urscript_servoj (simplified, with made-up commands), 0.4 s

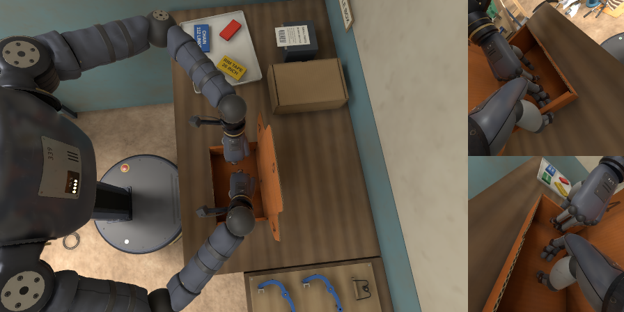R joints 37 24 -42 95 65 -77 -37, 499 -48 17, 1 0 -100, 17 99 1, 26, tips 15 27 123, 24 67 125, 6 68 125, -10 41 62, -21 40 56. L joints 67 32 -76 95 81 -75 -31, 491 75 49, 0 28 -96, 0 96 28, 11, tips 14 -33 123, 23 -59 123, 6 -59 122, -11 -43 56, -22 -42 51. Torso joints 686. Base. Camera 475 -149 902, 3 23 -97, 99 -11 0
right: servoj([0.6527, 0.4244, -0.7398, 1.6622, 1.1336, -1.3396, -0.6401])
right: rq_move(186)
right: set_thumb([0.015, 0.027, 0.123])
right: set_index([0.024, 0.067, 0.125])
right: set_middle([0.006, 0.068, 0.125])
right: set_ring([-0.010, 0.041, 0.062])
right: set_little([-0.021, 0.040, 0.056])
left: servoj([1.1615, 0.5520, -1.3266, 1.6559, 1.4124, -1.3016, -0.5371])
left: rq_move(226)
left: set_thumb([0.014, -0.033, 0.123])
left: set_index([0.023, -0.059, 0.123])
left: set_middle([0.006, -0.059, 0.122])
left: set_ring([-0.011, -0.043, 0.056])
left: set_little([-0.022, -0.042, 0.051])
set_torso([0.686])
set_base([0.000, 0.000, 0.0000])

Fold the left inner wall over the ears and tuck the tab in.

right: servoj([0.6252, 0.4232, -0.7494, 1.6217, 1.1301, -1.3113, -0.6802])
right: rq_move(180)
right: set_thumb([0.015, 0.026, 0.124])
right: set_index([0.024, 0.069, 0.125])
right: set_ring([-0.010, 0.040, 0.063])
right: set_little([-0.021, 0.040, 0.057])
left: servoj([1.0830, 0.6277, -1.2432, 1.6780, 1.5066, -1.1894, -0.6474])
left: rq_move(255)
left: set_thumb([0.015, -0.039, 0.121])
left: set_index([0.023, -0.057, 0.123])
left: set_middle([0.006, -0.058, 0.122])
left: set_little([-0.021, -0.042, 0.051])
set_torso([0.685])
set_base([0.000, 0.000, 0.0005])
